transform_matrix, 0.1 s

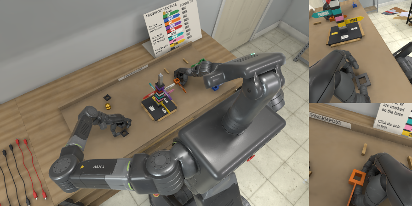R 478 -247 14, 4 42 -91, 100 -9 0, 16, tips 17 24 106, 17 67 107, 6 44 72, -9 41 64, -21 40 58. L 363 208 38, -43 -5 -90, -12 99 0, 26, tips 16 -18 107, 16 -75 108, 6 -44 74, -10 -40 66, -21 -39 60. Base. Camera -76 328 1004, 43 -31 -85, -57 -82 1
right matrix: 0.083 0.996 0.038 0.478 0.903 -0.092 0.420 -0.247 0.422 -0.001 -0.907 0.014; gripper: 0.016; thumb: 0.017 0.024 0.106; index: 0.017 0.067 0.107; middle: 0.006 0.044 0.072; ring: -0.009 0.041 0.064; little: -0.021 0.040 0.058
left matrix: -0.893 -0.118 -0.435 0.363 -0.106 0.993 -0.051 0.208 0.438 0.000 -0.899 0.038; gripper: 0.026; thumb: 0.016 -0.018 0.107; index: 0.016 -0.075 0.108; middle: 0.006 -0.044 0.074; ring: -0.010 -0.040 0.066; little: -0.021 -0.039 0.060
base: 0.000 0.000 0.000

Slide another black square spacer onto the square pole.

right matrix: 0.081 0.996 0.037 0.478 0.903 -0.089 0.420 -0.247 0.422 -0.001 -0.907 0.027; gripper: 0.001; thumb: 0.018 0.036 0.102; index: 0.019 0.055 0.102; middle: 0.006 0.044 0.069; ring: -0.010 0.041 0.061; little: -0.020 0.041 0.056
left matrix: -0.892 -0.118 -0.435 0.363 -0.106 0.993 -0.052 0.208 0.439 0.000 -0.899 0.038; gripper: 0.027; thumb: 0.017 -0.018 0.107; index: 0.016 -0.076 0.108; ring: -0.010 -0.040 0.065; little: -0.021 -0.039 0.059
